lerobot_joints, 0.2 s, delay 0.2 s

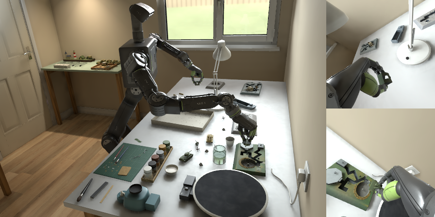R joints 47 55 -42 74 49 -59 25, 591 -471 910, 0 -2 -100, 97 -24 0, 2, tips 16 35 124, 16 60 125, 6 45 64, -10 43 56, -22 42 51. L joints 88 97 -116 128 37 -46 64, 360 400 903, -1 0 -100, -98 -17 1, 28, tips 16 -24 124, 25 -66 125, 7 -67 125, -10 -43 56, -22 -42 51. Torso joints 462. Base. Camera 374 -1561 1567, -14 90 -41, 99 12 -7
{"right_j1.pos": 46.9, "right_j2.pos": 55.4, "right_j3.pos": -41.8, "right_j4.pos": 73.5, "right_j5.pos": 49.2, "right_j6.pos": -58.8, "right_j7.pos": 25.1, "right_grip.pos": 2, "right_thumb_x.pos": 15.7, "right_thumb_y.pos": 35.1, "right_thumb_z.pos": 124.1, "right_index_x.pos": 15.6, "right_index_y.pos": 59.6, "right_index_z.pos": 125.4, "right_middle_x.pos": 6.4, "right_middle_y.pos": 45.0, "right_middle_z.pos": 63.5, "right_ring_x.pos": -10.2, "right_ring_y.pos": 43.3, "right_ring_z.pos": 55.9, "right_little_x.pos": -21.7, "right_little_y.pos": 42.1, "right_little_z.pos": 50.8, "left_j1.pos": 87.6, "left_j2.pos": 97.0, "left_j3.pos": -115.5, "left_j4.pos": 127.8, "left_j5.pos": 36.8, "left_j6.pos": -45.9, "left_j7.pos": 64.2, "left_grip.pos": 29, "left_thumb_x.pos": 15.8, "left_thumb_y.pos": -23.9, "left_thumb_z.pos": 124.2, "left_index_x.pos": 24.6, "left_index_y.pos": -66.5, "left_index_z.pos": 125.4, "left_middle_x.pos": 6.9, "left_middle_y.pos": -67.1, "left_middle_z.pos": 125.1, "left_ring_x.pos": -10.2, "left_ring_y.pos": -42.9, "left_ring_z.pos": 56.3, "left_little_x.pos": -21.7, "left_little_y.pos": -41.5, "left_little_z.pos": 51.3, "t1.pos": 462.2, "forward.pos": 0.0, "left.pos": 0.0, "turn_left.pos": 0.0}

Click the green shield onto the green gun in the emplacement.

{"right_j1.pos": 46.7, "right_j2.pos": 55.7, "right_j3.pos": -41.7, "right_j4.pos": 74.2, "right_j5.pos": 49.0, "right_j6.pos": -59.0, "right_j7.pos": 25.5, "right_grip.pos": 0, "right_thumb_x.pos": 15.8, "right_thumb_y.pos": 41.7, "right_thumb_z.pos": 122.2, "right_index_x.pos": 16.6, "right_index_y.pos": 52.0, "right_index_z.pos": 123.2, "right_middle_x.pos": 6.3, "right_middle_y.pos": 45.1, "right_middle_z.pos": 63.8, "right_ring_x.pos": -10.3, "right_ring_y.pos": 43.3, "right_ring_z.pos": 55.6, "right_little_x.pos": -21.5, "right_little_y.pos": 41.8, "right_little_z.pos": 51.3, "left_j1.pos": 87.6, "left_j2.pos": 97.4, "left_j3.pos": -115.5, "left_j4.pos": 127.9, "left_j5.pos": 36.8, "left_j6.pos": -45.6, "left_j7.pos": 64.0, "left_grip.pos": 14, "left_thumb_x.pos": 20.1, "left_thumb_y.pos": -59.0, "left_thumb_z.pos": 111.1, "left_index_x.pos": 21.3, "left_index_y.pos": -48.2, "left_index_z.pos": 119.3, "left_middle_x.pos": 5.2, "left_middle_y.pos": -50.3, "left_middle_z.pos": 117.9, "left_ring_x.pos": -10.6, "left_ring_y.pos": -42.5, "left_ring_z.pos": 55.7, "left_little_x.pos": -21.0, "left_little_y.pos": -40.7, "left_little_z.pos": 52.1, "t1.pos": 462.1, "forward.pos": 8.8, "left.pos": -15.0, "turn_left.pos": 1.3}
